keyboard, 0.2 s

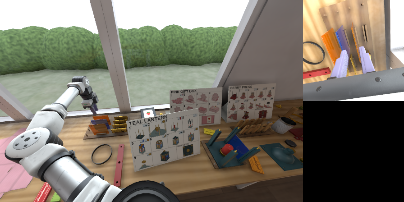R -389 494 501, 1 100 0, -10 0 99, 26. Base. Head -7 39. Camera 673, 0 63 78, 100 0 0

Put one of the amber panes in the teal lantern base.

> a8 f8 w2 q1
